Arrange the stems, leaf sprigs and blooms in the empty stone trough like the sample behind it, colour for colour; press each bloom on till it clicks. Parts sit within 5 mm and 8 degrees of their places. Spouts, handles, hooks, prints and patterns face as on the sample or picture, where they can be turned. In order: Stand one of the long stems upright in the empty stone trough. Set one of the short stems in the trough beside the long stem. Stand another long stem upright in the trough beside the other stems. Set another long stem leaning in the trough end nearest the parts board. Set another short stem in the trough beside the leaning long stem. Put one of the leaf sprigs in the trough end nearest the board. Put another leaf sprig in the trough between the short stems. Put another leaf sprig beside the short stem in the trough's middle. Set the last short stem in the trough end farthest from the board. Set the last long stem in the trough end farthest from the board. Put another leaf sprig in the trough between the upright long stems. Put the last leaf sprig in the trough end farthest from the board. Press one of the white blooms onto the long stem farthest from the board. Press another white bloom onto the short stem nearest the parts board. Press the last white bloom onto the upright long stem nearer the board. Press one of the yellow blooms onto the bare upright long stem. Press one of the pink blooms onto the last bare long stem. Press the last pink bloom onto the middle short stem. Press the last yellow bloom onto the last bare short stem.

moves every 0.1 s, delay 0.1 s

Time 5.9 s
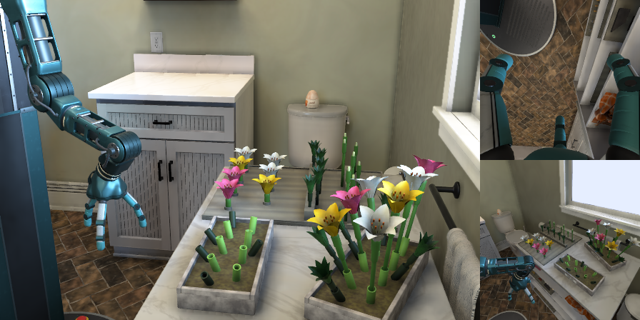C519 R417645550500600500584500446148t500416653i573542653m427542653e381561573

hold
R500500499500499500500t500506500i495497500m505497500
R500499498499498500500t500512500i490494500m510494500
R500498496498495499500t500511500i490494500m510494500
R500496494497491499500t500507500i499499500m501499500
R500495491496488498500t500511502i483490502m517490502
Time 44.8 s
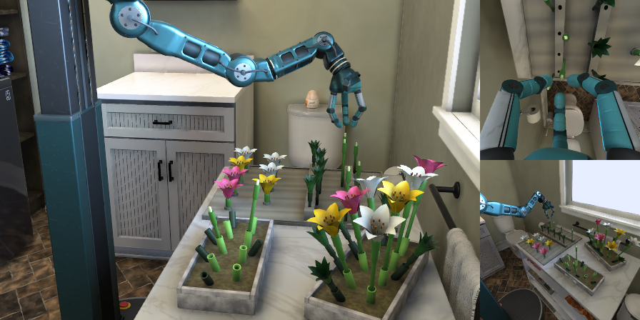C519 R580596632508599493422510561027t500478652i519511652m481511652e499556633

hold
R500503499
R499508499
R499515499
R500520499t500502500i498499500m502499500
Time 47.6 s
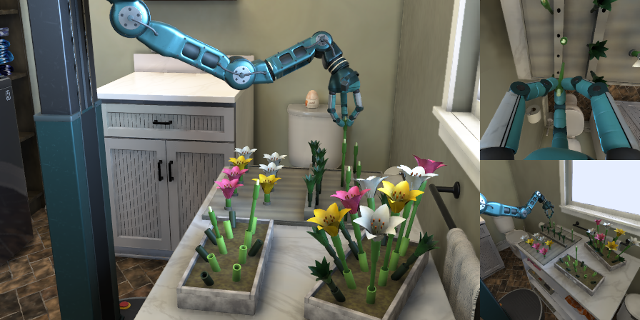C519 R578591629509599493423511563007t500488651i510506651m490506651e499558632

R477464471500505501500
R474471464500506501500
R473477459500506502500
R473483456500506502500
R474486454500507502500
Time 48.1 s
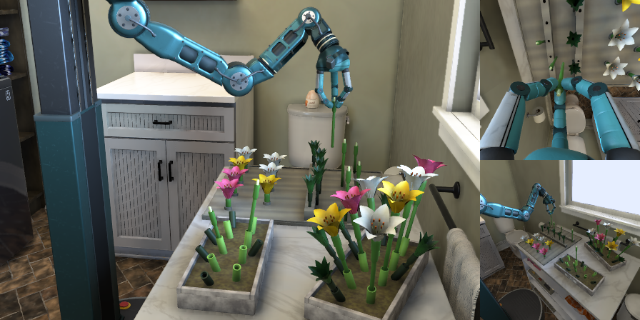C519 R564576610507600493429510570007t500488651i510506651m490506651e498562622

R475490452500507502500
R476493451500507502500
R477496451500507502500
R478497451501507502500
R478499451501507502500
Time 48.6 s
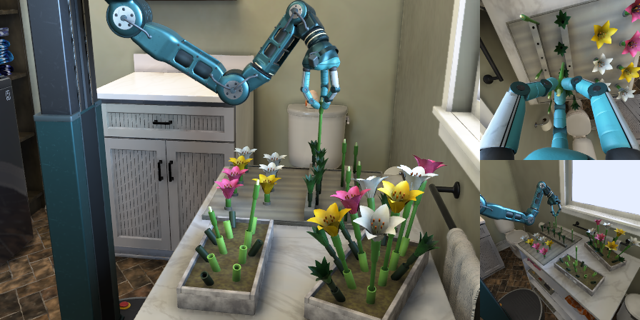C519 R552572584503600493439507579007t500488651i510506651m490506651e496565607

R479500450501507502500
R480501450501507502500
R480501450500507502500
R480502450500507502500
R481503450501507501500
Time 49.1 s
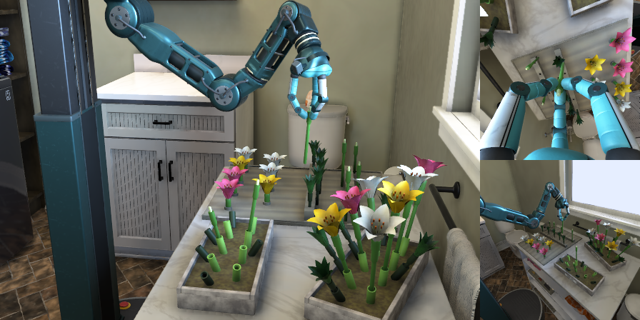C519 R541573557499600495449504586007t500488651i510506651m490506651e491565591

R481504450501507501500
R480505450501507501500
R480505450502507501500
R480505450502508501500
R480505451501508501500
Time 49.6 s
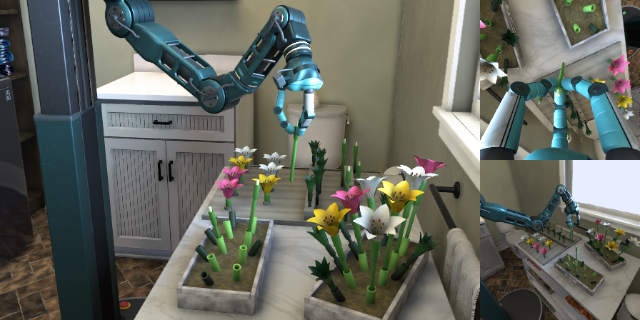C519 R530575530496600499461499592007t500488651i510506651m490506651e485562575

R480506451501508502500
R479506451502508502500
R478506451502507501500
R477506451501508501500
R477507453501508501500
